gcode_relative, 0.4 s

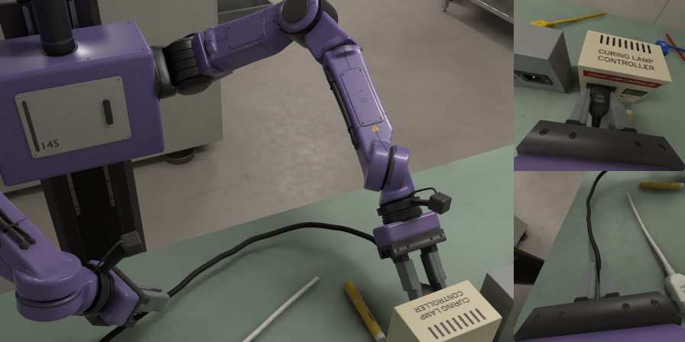R 540 45 61, -27 64 -72, 92 39 0, 9. L 698 440 70, 76 1 -65, 2 -100 1, 33. Camera 1137 -22 777, -73 29 -62, 37 93 0

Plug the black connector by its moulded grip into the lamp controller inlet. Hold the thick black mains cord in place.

T1 G91 G1 X0.6 Y-1.5 Z0.4 A0.0 B0.0 C-0.1 S0.4
T2 G91 G1 X3.0 Y-1.7 Z0.0 A0.0 B0.0 C-0.1 S23.1
